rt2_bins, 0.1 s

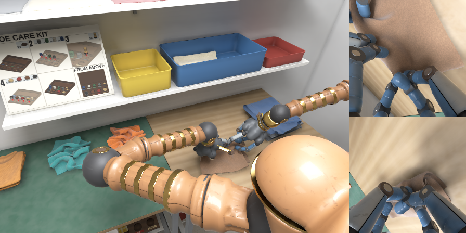R 624 -92 75, 36 35 -87, -92 0 -38, 2, tips 0 0 171, -20 0 142, -7 22 179, -67 0 179. L 624 75 74, 37 -29 -88, -92 0 -39, 2, tips 0 -1 171, 67 0 179, 7 -22 179, 20 0 142. Base. Camera -34 492 920, 73 -26 -64, -34 -94 1

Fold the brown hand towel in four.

0 134 128 125 128 124 128 255 128 128 128 128 128 128 128 128 128 128 128 128 134 128 125 127 124 128 254 128 128 128 128 128 128 128 128 128 128 128 128 128 128 128
